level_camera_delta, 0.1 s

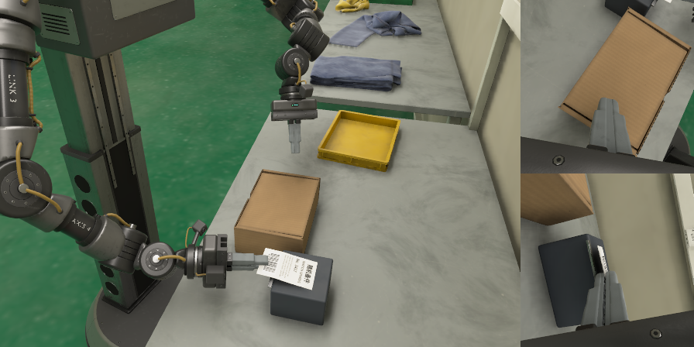R 4 659 639, 100 7 6, 7 -100 -1, 0. L 88 570 943, 5 85 -53, -100 0 -9, 0. Base. Camera 750, 0 57 82, 100 0 0

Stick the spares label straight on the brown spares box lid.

R492469502500500500499 L499500500 B500500500
